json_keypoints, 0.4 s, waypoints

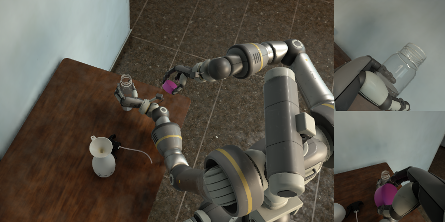R 539 161 1093, -11 62 -78, 99 6 -9, 40, tips 12 14 104, 20 66 105, 5 68 105, -9 36 47, -18 35 43. L 741 267 884, 99 7 9, 9 -96 -25, 34, tips 19 2 104, 18 -48 106, 4 -42 95, -9 -37 94, -20 -39 89. Camera -105 576 2242, 42 -27 -86, -44 -90 7
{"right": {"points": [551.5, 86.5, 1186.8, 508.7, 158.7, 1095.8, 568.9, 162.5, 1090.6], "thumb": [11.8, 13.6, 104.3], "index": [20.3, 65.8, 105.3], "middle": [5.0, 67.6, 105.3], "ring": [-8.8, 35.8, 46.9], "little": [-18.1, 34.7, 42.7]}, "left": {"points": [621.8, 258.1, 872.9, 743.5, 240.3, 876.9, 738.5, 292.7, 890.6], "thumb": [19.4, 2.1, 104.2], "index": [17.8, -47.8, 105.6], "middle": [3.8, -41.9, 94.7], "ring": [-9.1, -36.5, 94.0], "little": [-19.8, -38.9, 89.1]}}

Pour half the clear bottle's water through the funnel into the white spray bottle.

{"right": {"points": [551.5, 86.5, 1187.1, 516.2, 159.1, 1095.4, 561.4, 162.0, 1091.6], "thumb": [16.5, 57.5, 85.2], "index": [17.1, 42.0, 98.3], "middle": [4.6, 44.5, 97.4], "ring": [-8.6, 35.6, 47.0], "little": [-17.8, 34.7, 42.7]}, "left": {"points": [621.3, 257.2, 894.7, 742.2, 247.9, 900.7, 738.8, 283.7, 910.0], "thumb": [11.9, -2.9, 104.2], "index": [16.4, -32.9, 99.0], "middle": [4.7, -32.2, 85.9], "ring": [-7.1, -24.5, 82.0], "little": [-15.8, -33.3, 85.4]}}
